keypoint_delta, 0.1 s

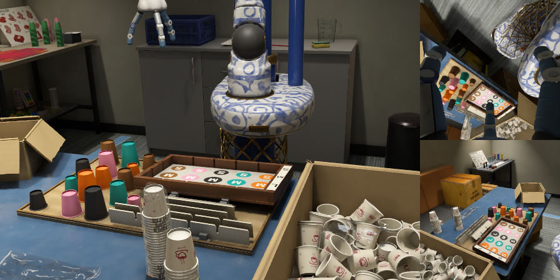R -184 218 1539, 0 100 0, 99 0 -14, 142, tips 0 -82 147, 71 41 147, -71 41 147. Base. Camera 546, -1 34 94, 100 4 0

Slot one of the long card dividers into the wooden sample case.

R500500500 B509454500
